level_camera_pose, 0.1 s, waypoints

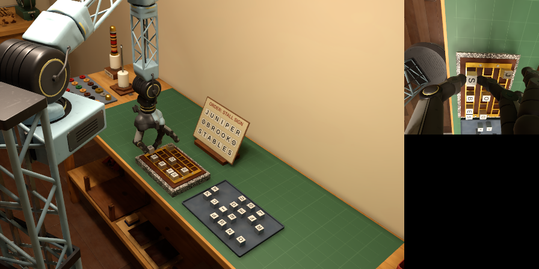R -158 996 1379, 3 100 3, 78 -4 63, 21, tips 0 -23 176, 30 111 167, 0 21 178, -30 111 168. Camera 1094, 3 56 83, 100 -5 0
R461749595503600503578496563021t500500500i500500500m500500500r500500500

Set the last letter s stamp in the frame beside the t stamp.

R461754595503600503578496562007t500502499m500496499
